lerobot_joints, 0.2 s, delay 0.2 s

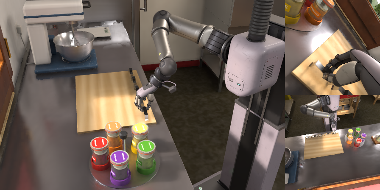R joints 120 69 47 138 -133 -74 98, 419 -192 918, 0 0 -100, 94 -35 0, 9, tips 13 29 104, 20 51 105, 6 51 105, -8 34 53. Torso joints 769. Base. Camera 964 690 1658, -44 -72 -55, -85 52 0
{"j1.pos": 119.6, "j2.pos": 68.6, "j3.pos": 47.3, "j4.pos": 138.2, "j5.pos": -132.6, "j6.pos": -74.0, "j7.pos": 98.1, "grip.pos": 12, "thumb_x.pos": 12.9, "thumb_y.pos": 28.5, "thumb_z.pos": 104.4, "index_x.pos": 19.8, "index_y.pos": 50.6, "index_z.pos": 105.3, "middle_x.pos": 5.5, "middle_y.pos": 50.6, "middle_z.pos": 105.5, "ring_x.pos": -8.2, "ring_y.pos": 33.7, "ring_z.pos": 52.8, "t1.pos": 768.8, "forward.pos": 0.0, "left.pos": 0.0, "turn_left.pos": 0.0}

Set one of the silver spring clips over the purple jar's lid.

{"j1.pos": 125.7, "j2.pos": 59.1, "j3.pos": 56.6, "j4.pos": 131.4, "j5.pos": -115.8, "j6.pos": -77.4, "j7.pos": 94.7, "grip.pos": 0, "thumb_x.pos": 13.8, "thumb_y.pos": 40.4, "thumb_z.pos": 100.7, "index_x.pos": 18.9, "index_y.pos": 44.5, "index_z.pos": 103.4, "middle_x.pos": 5.4, "middle_y.pos": 43.8, "middle_z.pos": 102.9, "ring_x.pos": -8.2, "ring_y.pos": 33.7, "ring_z.pos": 49.9, "t1.pos": 768.2, "forward.pos": 0.1, "left.pos": 0.0, "turn_left.pos": 0.0}
